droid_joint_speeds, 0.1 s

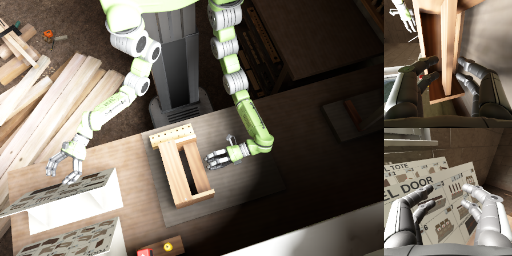R joints 48 -27 58 88 17 -45 96, 476 -615 1065, 70 -69 -16, -70 -71 1, 56, tips 19 -36 146, 18 36 147, -18 36 147, -18 -35 146. L joints 3 12 35 46 112 -114 -50, 568 -22 917, 0 -96 -28, 0 28 -96, 36, tips 19 26 147, 18 -26 147, -18 -26 146, -18 26 147. Torso joints 676. Base. Camera 898 -183 2208, -37 10 -92, 31 95 -2

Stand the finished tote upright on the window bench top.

[0.05, -0.01, -0.06, -0.02, -0.01, 0.11, -0.05, 0.56, 0.000, 0.000, 0.000, 0.000, 0.000, 0.000, 0.000, 0.000, 0.000, 0.000, 0.000, 0.000, 0.00, 0.00, 0.00, 0.00, 0.00, 0.00, 0.00, 0.71, 0.000, 0.000, 0.000, 0.000, 0.000, 0.000, 0.000, 0.000, 0.000, 0.000, 0.000, 0.000, 0.000, 0.000, 0.000, 0.00]
